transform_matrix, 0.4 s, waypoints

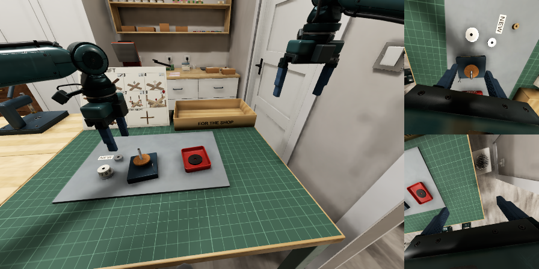R 501 -317 259, 1 0 -100, 0 -100 0, 110. L 491 195 139, 0 0 -100, 99 -10 0, 62. Base. Camera 118 -9 382, 84 -8 -54, -10 -99 0
right matrix: 1.000 -0.001 0.009 0.501 -0.001 -1.000 0.003 -0.317 0.009 -0.003 -1.000 0.259; gripper: 0.110
left matrix: 0.101 0.995 0.002 0.491 0.995 -0.101 -0.005 0.195 -0.005 0.003 -1.000 0.139; gripper: 0.062
base: 0.000 0.000 0.000

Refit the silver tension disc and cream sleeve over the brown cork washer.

right matrix: 1.000 -0.001 0.009 0.501 -0.001 -1.000 0.002 -0.317 0.009 -0.002 -1.000 0.259
left matrix: -0.066 0.998 -0.004 0.484 0.998 0.066 -0.003 0.263 -0.003 -0.004 -1.000 0.094
